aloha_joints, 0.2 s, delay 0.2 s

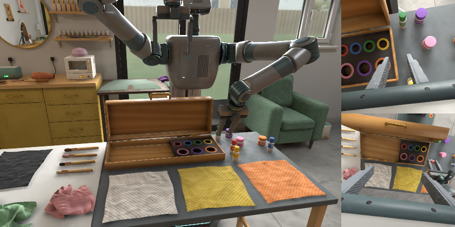R joints 136 41 -93 118 -47 98 -101, 405 -180 511, 0 0 -100, 0 100 0, 128. L joints 100 23 -120 111 -63 67 -106, 424 83 122, -42 -1 -91, -1 100 0, 46. Torso joints 745. Base. Camera 1376 -341 600, -92 15 -36, 16 99 1
[1.741, 0.402, -2.090, 1.932, -1.104, 1.169, -1.850, 0.36, 2.370, 0.721, -1.627, 2.057, -0.818, 1.702, -1.771, 1.00, 0.745, 0.000, 0.000, 0.000]

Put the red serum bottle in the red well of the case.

[1.722, 0.486, -2.113, 1.911, -1.136, 1.198, -1.937, 0.36, 2.370, 0.721, -1.627, 2.057, -0.818, 1.703, -1.771, 1.00, 0.745, 0.000, 0.000, 0.000]
